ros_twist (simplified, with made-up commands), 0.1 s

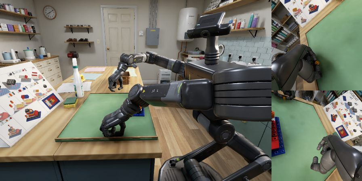R 545 -184 75, -1 0 -100, 81 59 -1, 13, tips 17 27 106, 18 67 108, 6 44 75, -10 40 66, -21 39 60. L 555 173 9, 4 0 -100, -100 7 -4, 7, tips 18 -31 107, 18 -63 108, 6 -43 74, -10 -41 66, -22 -40 59. Base. Camera 513 646 392, -11 -93 -35, -99 11 1

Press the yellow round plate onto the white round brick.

right_twist: {linear: {x: 0.000, y: 0.000, z: 0.000}, angular: {x: 0.00, y: 0.00, z: 0.00}}
right_gripper: {position: 0.013}
right_thumb: {thumb_x: 0.000, thumb_y: 0.000, thumb_z: 0.000}
right_index: {index_x: 0.000, index_y: 0.000, index_z: 0.000}
right_middle: {middle_x: 0.000, middle_y: 0.000, middle_z: 0.000}
right_ring: {ring_x: 0.000, ring_y: 0.000, ring_z: 0.000}
right_little: {little_x: 0.000, little_y: 0.000, little_z: 0.000}
left_twist: {linear: {x: 0.000, y: 0.000, z: 0.000}, angular: {x: 0.00, y: 0.00, z: 0.00}}
left_gripper: {position: 0.003}
left_thumb: {thumb_x: 0.000, thumb_y: 0.000, thumb_z: 0.000}
left_index: {index_x: -0.001, index_y: 0.021, index_z: 0.001}
left_middle: {middle_x: 0.000, middle_y: 0.000, middle_z: 0.000}
left_ring: {ring_x: 0.000, ring_y: 0.000, ring_z: 0.000}
left_little: {little_x: 0.000, little_y: 0.000, little_z: 0.000}
cmd_vel: {linear: {x: 0.000, y: 0.000}, angular: {z: 0.00}}
